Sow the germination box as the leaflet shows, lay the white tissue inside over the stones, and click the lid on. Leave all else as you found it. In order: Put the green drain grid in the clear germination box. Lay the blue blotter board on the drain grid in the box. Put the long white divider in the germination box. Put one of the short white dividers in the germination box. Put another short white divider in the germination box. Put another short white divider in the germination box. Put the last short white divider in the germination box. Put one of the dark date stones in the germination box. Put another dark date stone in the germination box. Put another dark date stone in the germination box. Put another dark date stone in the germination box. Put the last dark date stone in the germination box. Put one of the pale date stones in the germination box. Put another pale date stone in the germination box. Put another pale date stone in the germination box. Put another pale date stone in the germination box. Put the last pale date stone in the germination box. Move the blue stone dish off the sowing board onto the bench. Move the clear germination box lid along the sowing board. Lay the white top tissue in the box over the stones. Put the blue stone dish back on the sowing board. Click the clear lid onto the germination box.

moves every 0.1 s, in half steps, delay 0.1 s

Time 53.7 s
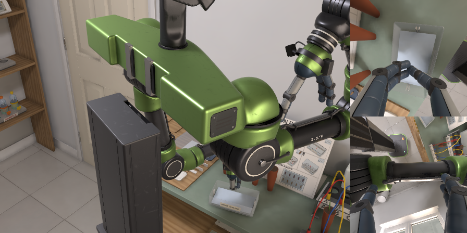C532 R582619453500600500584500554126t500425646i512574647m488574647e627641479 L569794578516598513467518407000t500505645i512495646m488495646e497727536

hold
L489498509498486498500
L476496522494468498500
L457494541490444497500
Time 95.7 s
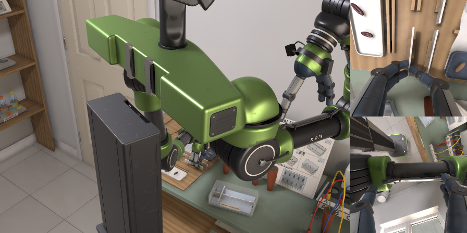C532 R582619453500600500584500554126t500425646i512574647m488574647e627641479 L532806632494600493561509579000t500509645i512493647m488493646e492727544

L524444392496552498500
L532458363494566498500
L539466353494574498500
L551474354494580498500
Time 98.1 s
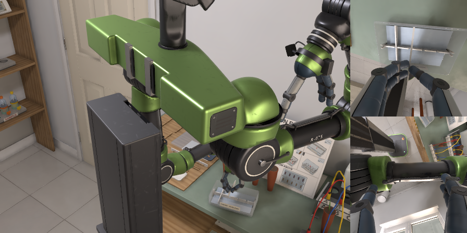C532 R582619453500600500584500554126t500425646i512574647m488574647e627641479 L564794574488599493592509461000t500509645i512493647m488493646e488728529

L486524505
L492526503t500494497
L496524504
L500520504
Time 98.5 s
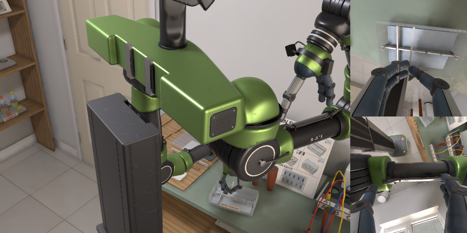C532 R582619453500600500584500554126t500425646i512574647m488574647e627641479 L562797575488599494592509463000t500509645i512493647m488493646e488728529

L500520504506500496500
L498522500512500495500
L498526496515500493500
L496526494515500493500
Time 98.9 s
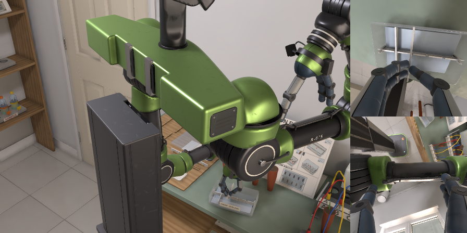C532 R582619453500600500584500554126t500425646i512574647m488574647e627641479 L563801576489599496592509463000t500509645i512493647m488493646e488728529

L496528494512500495500
L496528494
L498528496
L500526498
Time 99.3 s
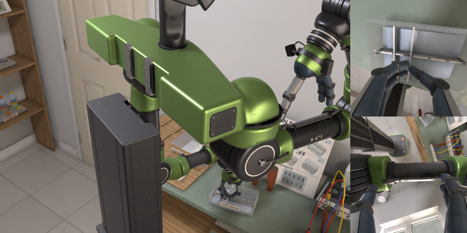C532 R581619453500600500584500554126t500425646i512574647m488574647e627641479 L562805575492600503593509463000t500509645i512493647m488493646e485728527

hold
L498508500
hold
hold
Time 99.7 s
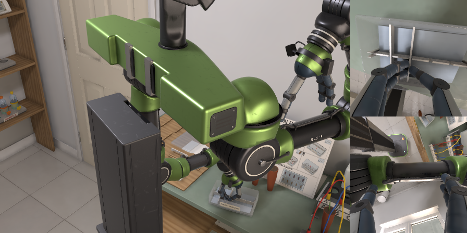C532 R582619453500600500584500554126t500425646i512574647m488574647e627641479 L563809575492600504593509464000t500509645i512493647m488493646e486728527

hold
hold
Lt500497499i500502499m500502499
Lt500499500i500501500m500501500
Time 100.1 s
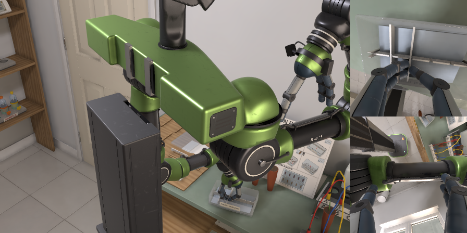C532 R582619453500600500584500554126t500425646i512574647m488574647e627641479 L562809575492600504593509464000t500509645i512493647m488493646e486728527

Lt500502500i500498500m500498500
Lt500503500i500497500m500497500
Lt500503500i500497500m500497500
Lt500502500
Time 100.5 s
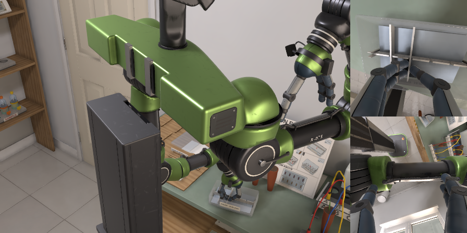C532 R582619453500600500584500554126t500425646i512574647m488574647e627641479 L562809575492600504593509464002t500511645i512492647m488491647e486728527

Li500497500m500497500
hold
L500490498
L500474498
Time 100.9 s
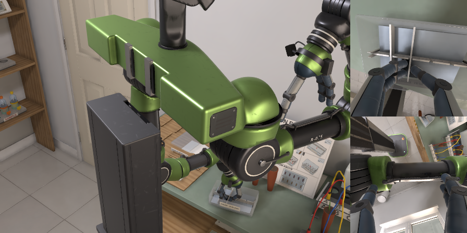C532 R582619453500600500584500554126t500425646i512574647m488574647e627641479 L562809575492600504593509464007t500513645i512488647m488488647e486728527

L492450505500498498500
L481426515500490498500t500501501
L457426541500476498500
L427446570500460498500
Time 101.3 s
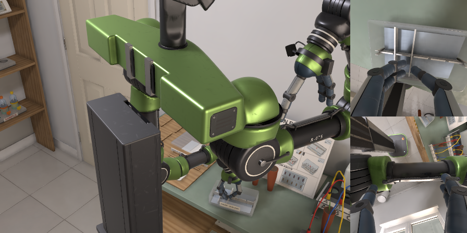C532 R582619453500600500584500554126t500425646i512574647m488574647e627641479 L561801577493600503594508466009t500513645i512488647m488487647e483728525

L403470596500446498500
L390484611500438500500
L391492619500434500500
L395496624500434500500
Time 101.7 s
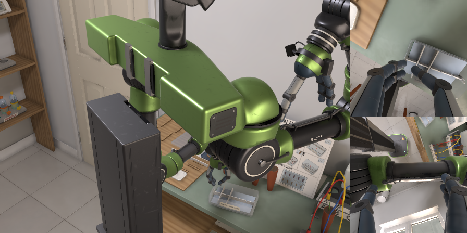C532 R581619453500600500584500554126t500425646i512574647m488574647e627641479 L548795589493600501599507491009t500514646i512488647m488487647e482728522

L404498630500436500500
L410500635500438502500
L419502641502440502500
L427504646502442502500
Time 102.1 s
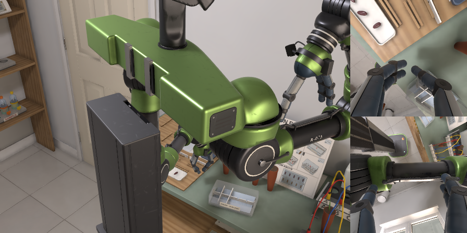C532 R582619453500600500584500554126t500425646i512574647m488574647e627641479 L532795610494600497596506527009t500514646i512488647m488487647e486728528

L435506649502442502500
L442508653500444502500
L447508650500446504500
L451508644500448504500
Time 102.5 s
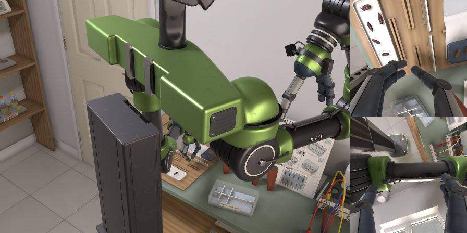C532 R581619453500600500584500554126t500425646i512574647m488574647e627641479 L521796634495600495582507557009t500514646i512488647m488487647e489727544

L459506623500456504500
L467502597502466502500
L479500562502478502500
L488498531
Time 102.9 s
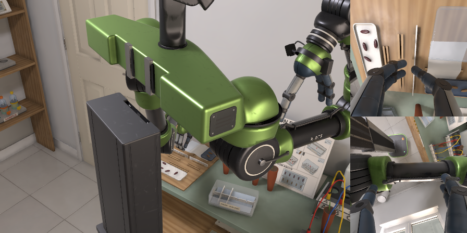C532 R581619453500600500584500554126t500425646i512574647m488574647e627641479 L514798656495600493564509576009t500514646i512488647m488487647e491721563

L495498510
L498496502502498500500
L500498498
hold
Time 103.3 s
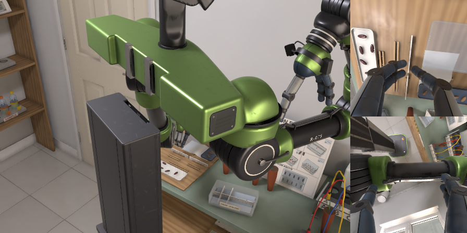C532 R581619453500600500584500554126t500425646i512574647m488574647e627641479 L512798660495600493560509580009t500514646i512488647m488487647e491719567

L500502496t500501500i500498500m500499500
L504514494
L505528490
L509546487m500499500
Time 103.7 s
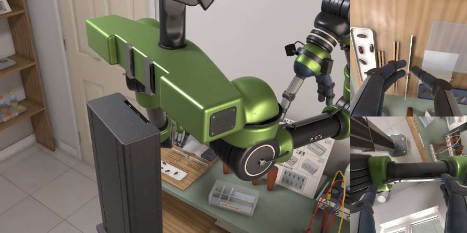C532 R581619453500600500584500554126t500425646i512574647m488574647e627641479 L513799660495600493560508580011t500515646i512486647m488487647e492719567

L509556485
L507554487
L503542492
L502524496
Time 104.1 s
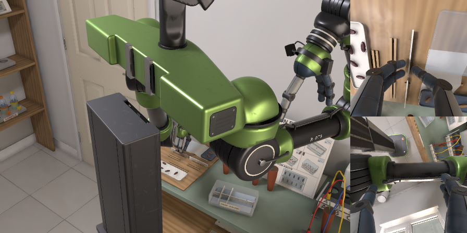C532 R581619453500600500584500554126t500425646i512574647m488574647e627641479 L514808658495600493560509580012t500515646i512486647m488486647e493718569

hold
hold
hold
hold
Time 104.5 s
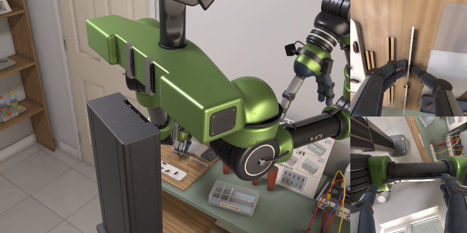C532 R581619453500600500584500554126t500425646i512574647m488574647e627641479 L514810658495600493560508580012t500515646i512486647m488486647e493718570

hold
hold
hold
hold
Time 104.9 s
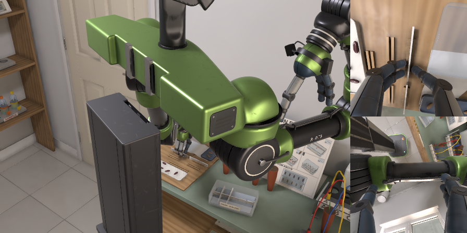C532 R581619453500600500584500554126t500425646i512574647m488574647e627641479 L514810658495600493560508580012t500515646i512486647m488486647e493718570

Lt500494500i500506500m500505500
hold
Lt500494500m500505500
L500498496t500501500i500506500m500506500
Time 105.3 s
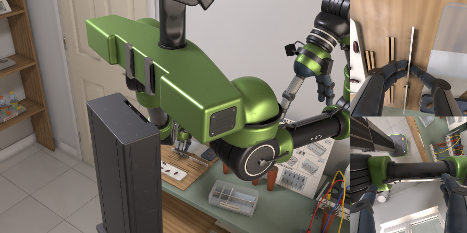C532 R581619453500600500584500554126t500425646i512574647m488574647e627641479 L514810658495600493560508580006t500512646i512489647m488489647e493718570

L500490496t500502499i500503500m500505500
L500474496t500496499i500502499m500502499
L503452488500504500500t500492497i500504497m500503497
L510430471500510500500t500490497i500504498m500503498
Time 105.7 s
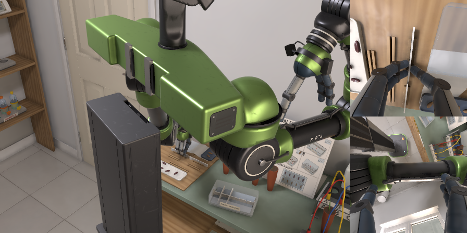C532 R581619453500600500584500554126t500425646i512574647m488574647e627641479 L514809658495600493560508580002t500512646i512493647m488493647e493718569

L523428438498522500500i500505497
L538440397498534500500t500494498m500505498
L550458364496546500500
L554470347496552498500m500506497
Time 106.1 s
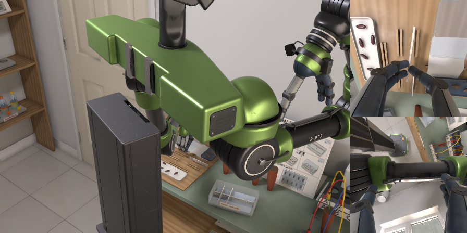C532 R581619453500600500584500554126t500425646i512574647m488574647e627641479 L518799650494600494568509573000t500508645i512492646m488492647e492723558

L560474343496556498500
L564478345496558498500
L573482348494560498500
L579486352494560498500
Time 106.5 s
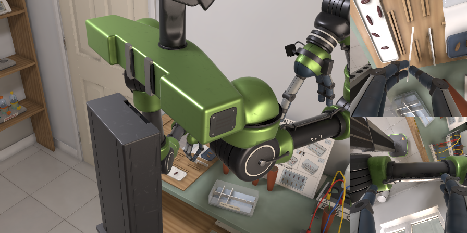C532 R581619453500600500584500554126t500425646i512574647m488574647e627641479 L527794625492600494586509550000t500508645i512492646m488492646e489728538

L587490357492562499500
L594494360492562499500
L602498366492564499500
L608502371492564499500
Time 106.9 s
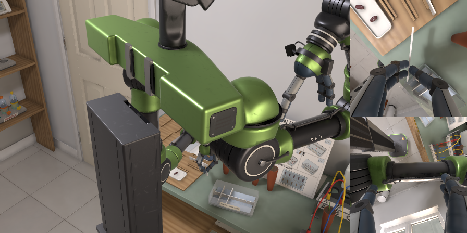C532 R581619453500600500584500554126t500425646i512574647m488574647e627641479 L541792602490599494598511517000t500508645i512492646m488492646e486728528

L611504379492564497500
L612506387492562497500
L599506404492554497500
L578506424494542498500
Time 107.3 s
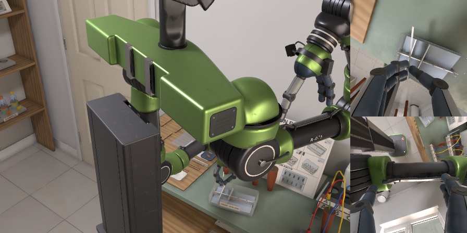C532 R582619453500600500584500554126t500425646i512574647m488574647e627641479 L559793582488599494598510481000t500508645i512492646m488492646e487728528

L552504450496528498500
L526502472
L509500489498506498500
hold
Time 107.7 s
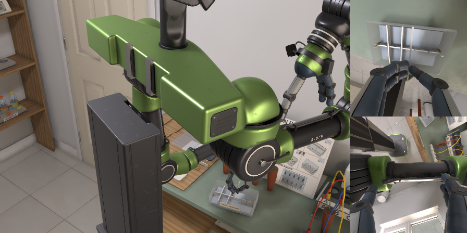C532 R582619453500600500584500554126t500425646i512574647m488574647e627641479 L570793572487599495592510462000t500508645i512492646m488492646e491728531

hold
Lt500493497i500505498m500504498
hold
hold
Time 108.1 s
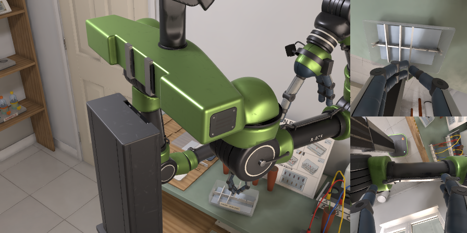C532 R581619453500600500584500554126t500425646i512574647m488574647e627641479 L570794571488599494592509461000t500508645i512492646m488492646e491728531

hold
L498500500
hold
hold
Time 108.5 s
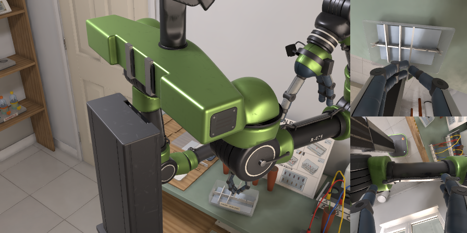C532 R582619453500600500584500554126t500425646i512574647m488574647e627641479 L570794572488599494592509461000t500508645i512492646m488492646e491728531

hold
L504506498500498500500
L506514498500496500500
L506522498
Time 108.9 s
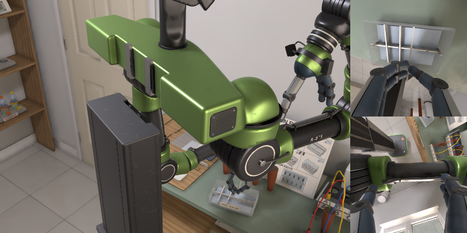C532 R582619453500600500584500554126t500425646i512574647m488574647e627641479 L570794572488599494592509461000t500508645i512492646m488492646e491728531

L502526498
L502524502
L500520504
L500520504506500498500
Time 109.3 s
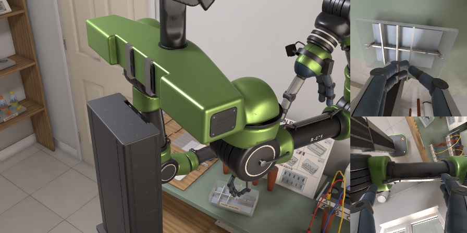C532 R582619453500600500584500554126t500425646i512574647m488574647e627641479 L571798572488599493592509463000t500508645i512492646m488492646e492728532

L498522500512500495500
L498526494515500493500
L498526494515500493500
L496528494512500493500
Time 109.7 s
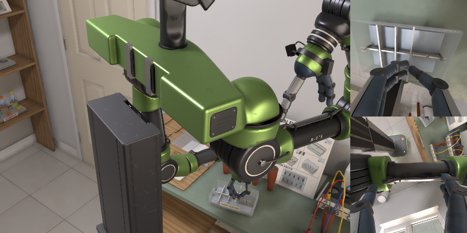C532 R582619453500600500584500554126t500425646i512574647m488574647e627641479 L571802572490599498593509463000t500508645i512492646m488492646e491728531

L496528496
L498528498
L498526498
hold
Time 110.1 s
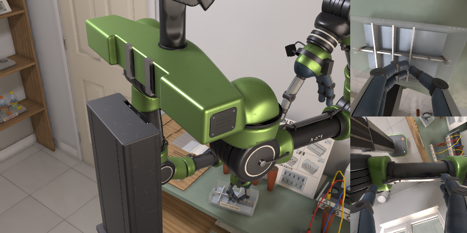C532 R582619453500600500584500554126t500425646i512574647m488574647e627641479 L571807571492600503593508464000t500508645i512492646m488492646e489728529

L498508498
hold
hold
hold
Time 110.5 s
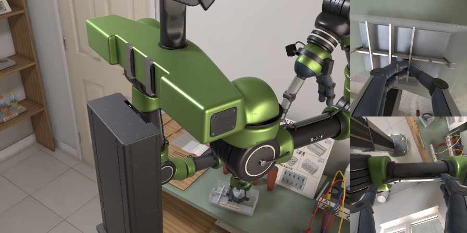C532 R582619453500600500584500554126t500425646i512574647m488574647e627641479 L571809571492600503593508464000t500508645i512492646m488492646e490728530

hold
hold
hold
hold
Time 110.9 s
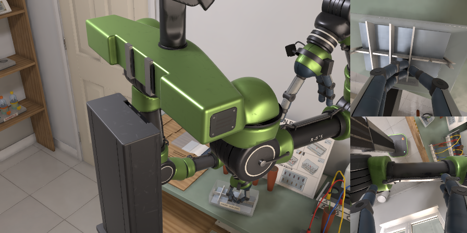C532 R582619453500600500584500554126t500425646i512574647m488574647e627641479 L571809571492600503593508464000t500508645i512492646m488492646e490728530

Lt500496498i500502499m500502499
Lt500501500i500501500m500501500
Lt500502500i500499500m500499500
Lt500503500i500497500m500497500
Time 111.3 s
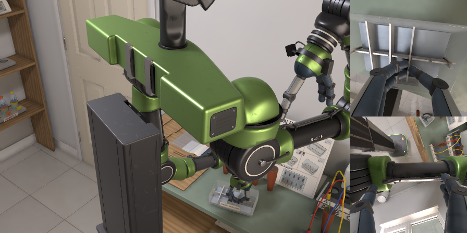C532 R582619453500600500584500554126t500425646i512574647m488574647e627641479 L571809571492600503593508464000t500508645i512492646m488491646e490728530

Lt500503500i500497500m500497500
Lt500502500
Lt500502500m500499500
Li500499500
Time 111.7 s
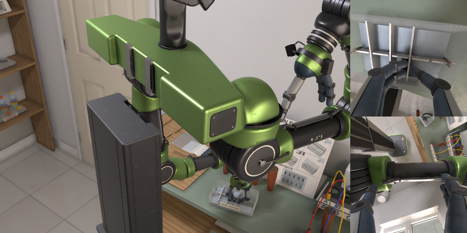C532 R582619453500600500584500554126t500425646i512574647m488574647e627641479 L571809571492600503593508464006t500512645i512489646m488488646e490728530

L498490500t500501500i500499500
L498474500t500501500m500499500
L492450505500496500500
L481428514500488500500
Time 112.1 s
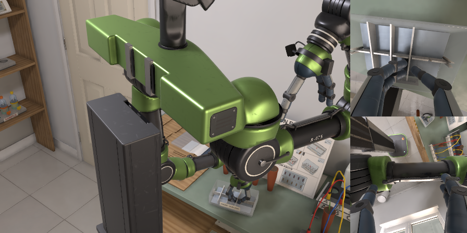C532 R582619453500600500584500554126t500425646i512574647m488574647e627641479 L571808571493600503593508464008t500513645i512488646m488488646e489728529

L454426534500472500500
L422446560500448498500
L394470582500430498500
L379486596500420498500
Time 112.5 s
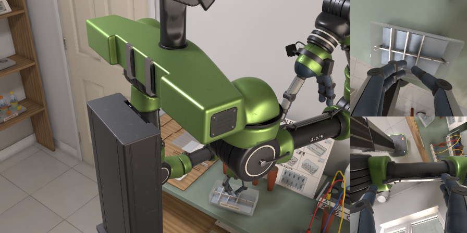C532 R582619453500600500584500554126t500425646i512574647m488574647e627641479 L566797576493600502597507477009t500513645i512488647m488487646e485728526

L380492604500418500500
L386496611500416502500
L401498624500418502500
L418502635500422502500
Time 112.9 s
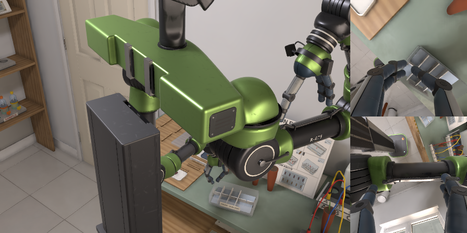C532 R581619453500600500584500554126t500425646i512574647m488574647e627641479 L546795593494600498597506522009t500513645i512488647m488487646e481728521

L439504647500428502500
L460508654500436504500
L480510654500444504500
L498510651502454504500
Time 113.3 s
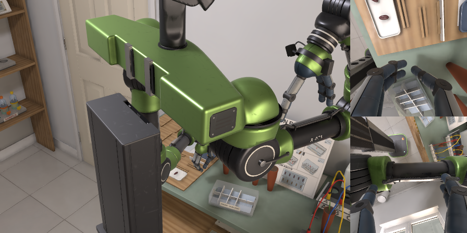C532 R582619453500600500584500554126t500425646i512574647m488574647e627641479 L535796615495600494579508560009t500513645i512488647m488487646e487728531

L508508630502464502500
L512506601502474502500
L511504565502482502500
L507500534
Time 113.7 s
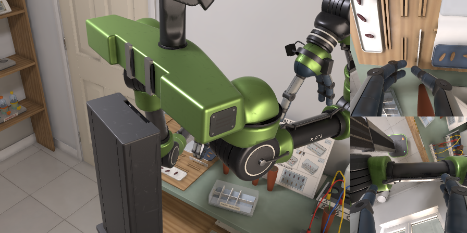C532 R582619453500600500584500554126t500425646i512574647m488574647e627641479 L535798638495600492563509577009t500513645i512488647m488487646e494725549

hold
hold
hold
hold
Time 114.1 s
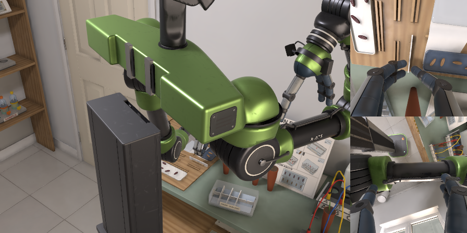C532 R581619453500600500584500554126t500425646i512574647m488574647e627641479 L536798642495600493560509580009t500513645i512488647m488487646e496724553

L502514496t500502500i500498500m500499500
L505530492
L507548489
L509556487
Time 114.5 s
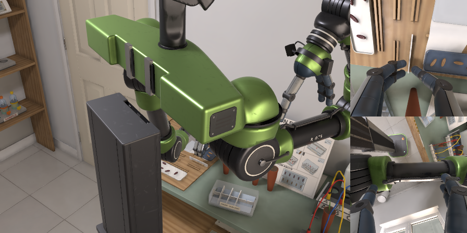C532 R581619453500600500584500554126t500425646i512574647m488574647e627641479 L537800642495600493560509580011t500515645i512487646m488487646e496724554

L507554489
L503542492
L500526496
hold
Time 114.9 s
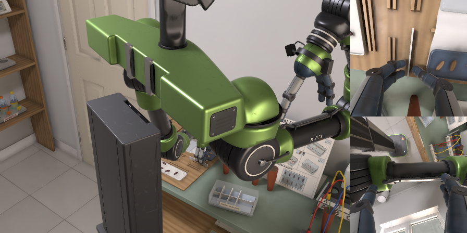C532 R581619453500600500584500554126t500425646i512574647m488574647e627641479 L538809641495600493560509580012t500515645i512486647m488487646e498723555

hold
hold
hold
Lt500495500i500505500m500504500
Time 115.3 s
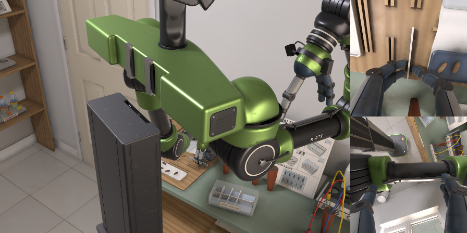C532 R581619453500600500584500554126t500425646i512574647m488574647e627641479 L538811641495600493560509580012t500515645i512486647m488487646e498723556

hold
Li500505500m500505500
Lt500501500i500505500m500505500
Li500505500m500505500
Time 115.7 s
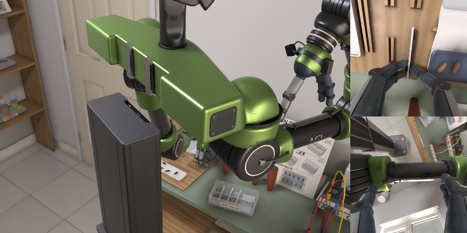C532 R581619453500600500584500554126t500425646i512574647m488574647e627641479 L538810641495600493560509580004t500512645i512490647m488490646e498723556

Lt500499500i500501500m500501500
Lt500495498i500502498m500502498
Lt500492497i500504497m500504497
L500490498m500504498
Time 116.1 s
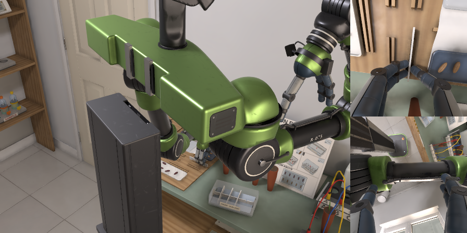C532 R581619453500600500584500554126t500425646i512574647m488574647e627641479 L538810640495600493560509580002t500511645i512492647m488492646e498723556

L500476498
L497452490500504500500
L494428474500506500500
L487422439500514500500
